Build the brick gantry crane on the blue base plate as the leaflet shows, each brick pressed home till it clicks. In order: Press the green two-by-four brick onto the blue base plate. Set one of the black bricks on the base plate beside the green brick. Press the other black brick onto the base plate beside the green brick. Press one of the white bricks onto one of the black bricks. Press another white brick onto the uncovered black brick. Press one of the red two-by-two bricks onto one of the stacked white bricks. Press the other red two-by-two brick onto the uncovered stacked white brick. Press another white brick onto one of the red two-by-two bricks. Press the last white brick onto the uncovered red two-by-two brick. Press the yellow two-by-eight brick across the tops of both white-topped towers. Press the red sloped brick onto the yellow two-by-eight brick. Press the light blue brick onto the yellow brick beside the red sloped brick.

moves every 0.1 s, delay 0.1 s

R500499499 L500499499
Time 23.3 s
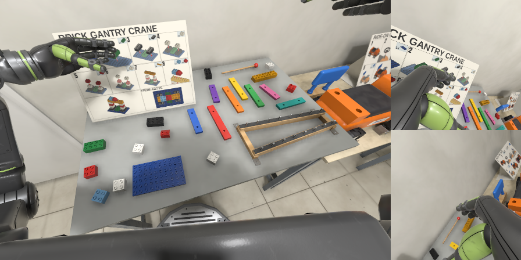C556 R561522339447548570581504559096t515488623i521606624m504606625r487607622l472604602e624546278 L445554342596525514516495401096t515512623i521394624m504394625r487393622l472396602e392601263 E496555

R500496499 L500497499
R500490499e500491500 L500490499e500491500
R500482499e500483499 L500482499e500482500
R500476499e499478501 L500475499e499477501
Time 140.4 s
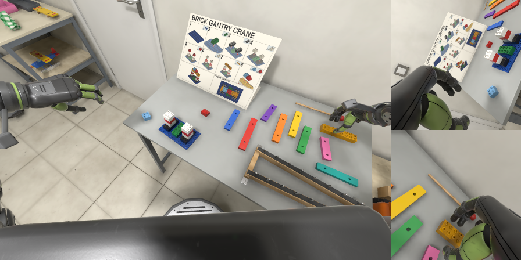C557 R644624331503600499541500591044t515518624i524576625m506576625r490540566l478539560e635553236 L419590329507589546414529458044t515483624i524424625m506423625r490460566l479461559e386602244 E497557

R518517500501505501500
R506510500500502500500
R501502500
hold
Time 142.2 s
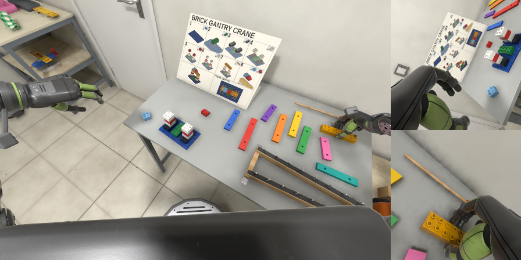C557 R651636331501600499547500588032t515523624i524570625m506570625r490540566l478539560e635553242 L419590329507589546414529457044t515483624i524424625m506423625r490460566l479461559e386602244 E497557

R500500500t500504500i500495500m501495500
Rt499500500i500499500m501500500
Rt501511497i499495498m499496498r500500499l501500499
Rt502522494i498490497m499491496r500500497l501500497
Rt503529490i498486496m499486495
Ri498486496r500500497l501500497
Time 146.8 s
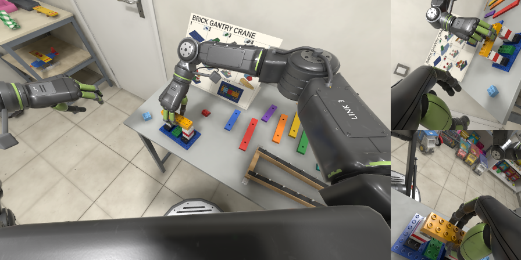C558 R486613333501600501437501422026t514526624i524566625m506567625r490543556l478542550e562555317 L420590329507589546414529457044t515483624i524424625m506423625r490460566l479461559e387602244 E497557

R503499499
Rt504528490m500486494
hold
hold
R501500500499502501500
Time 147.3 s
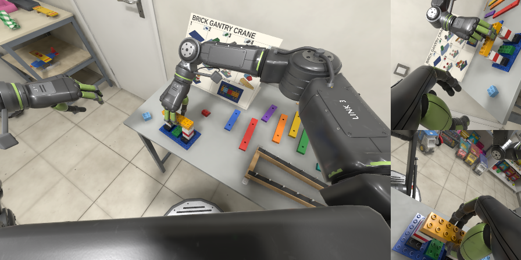C558 R487613333500600501437501422026t514526624i524566625m507567625r490543556l478542550e563555317 L420590329507589546414529457044t515483624i524424625m506423625r490460566l479461559e387602244 E497557

R502501500499504502500
R503502500
R502502500500501500500
R501502500
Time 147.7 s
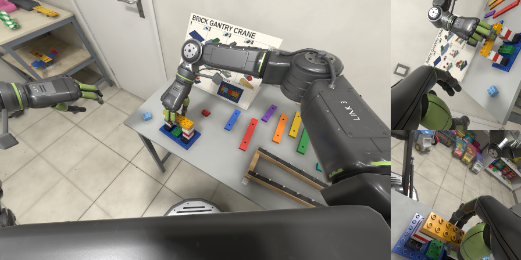C558 R487614334499600500434499425026t514526624i525566625m507567625r490543556l478542550e564556316 L420590329507589546414529457044t515483624i524424625m506423625r490460566l479461559e387602244 E497557

hold
R501500499
R500500499t505528490
hold
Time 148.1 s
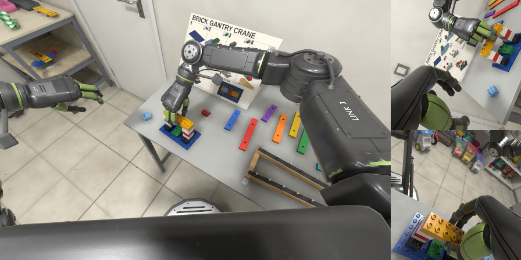C558 R487615334499600500434500425026t515526624i525566625m507567625r490543556l478542550e564557316 L420590329507589546414529457044t515483624i524424625m506423625r490460566l479461559e387602244 E497557

R500500498
R502500497
hold
R503500500
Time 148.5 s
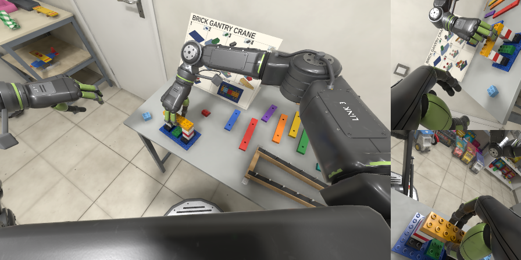C558 R487615333499600500434500425026t515526624i525566625m507567625r490543556l478542550e564557316 L420590329507589546414529457044t515483624i524424625m506423625r490460566l479461559e387602244 E497557

hold
R502501500
R501502500
R500506500
R501511499
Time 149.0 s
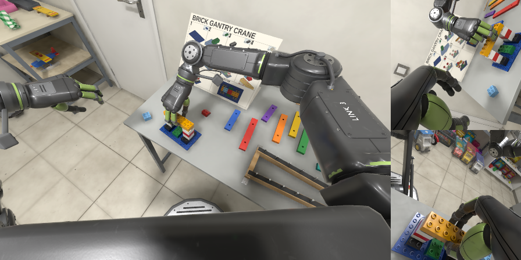C557 R487615334499600500434500425026t516526624i525566625m507567625r490543556l478542550e564557317 L420590329507589546414529457044t515483624i524424625m506423625r490460566l479461559e387602244 E497557

R501511499
R501509500t502529490
hold
hold
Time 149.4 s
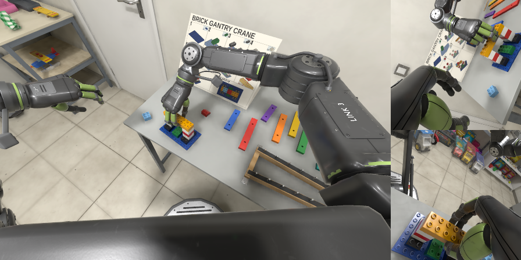C557 R487616334499600500434500425026t515525624i525565625m507566624r490543556l478542550e563558317 L420590329507589546414529458044t515483624i524424625m506423625r490460566l479461559e387602245 E497557

R501512500
R501514500
R501514500
R501512500
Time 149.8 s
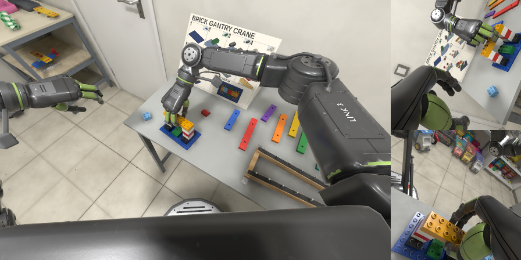C557 R486617334499600500434500425026t515525624i525565625m507566624r490543556l478542550e563558317 L419590329507588546414529458044t515483624i524424625m506423625r490460566l479461559e386602245 E497557

R501504500e500498500
R501495500
R501494500
hold
